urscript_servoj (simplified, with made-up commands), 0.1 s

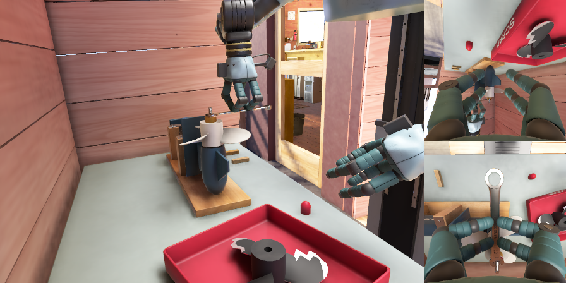R joints 50 41 -75 121 58 -94 -16, 348 -108 214, 0 0 -100, -2 100 0, 3, tips 19 -10 109, 19 10 109, -19 10 109, -19 -10 109. L joints -32 75 -35 124 -108 -5 47, 273 165 145, 47 -67 -57, 81 58 0, 34, tips 19 25 131, 19 -25 131, -19 -25 131, -19 25 131. Torso joints 839. Base. Camera 605 536 355, -26 -92 -29, -96 29 -7
right: servoj([0.8669, 0.7153, -1.3094, 2.1199, 1.0132, -1.6465, -0.2781])
right: rq_move(248)
right: set_thumb([0.019, -0.010, 0.109])
right: set_index([0.019, 0.010, 0.109])
right: set_middle([-0.019, 0.010, 0.109])
right: set_ring([-0.019, -0.010, 0.109])
left: servoj([-0.5670, 1.3031, -0.6119, 2.1695, -1.8798, -0.0856, 0.8290])
left: rq_move(178)
left: set_thumb([0.019, 0.025, 0.131])
left: set_index([0.019, -0.025, 0.131])
left: set_middle([-0.019, -0.025, 0.131])
left: set_ring([-0.019, 0.025, 0.131])
set_torso([0.839])
set_base([0.000, 0.000, 0.0000])

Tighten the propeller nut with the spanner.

right: servoj([0.8632, 0.6920, -1.3030, 2.1072, 1.0091, -1.6585, -0.2186])
right: rq_move(255)
right: set_thumb([0.019, -0.002, 0.104])
right: set_index([0.019, 0.000, 0.102])
right: set_middle([-0.019, -0.001, 0.099])
right: set_ring([-0.019, 0.001, 0.101])
left: servoj([-0.5592, 1.3058, -0.6199, 2.1681, -1.8845, -0.0882, 0.8364])
set_base([0.000, 0.000, 0.0002])
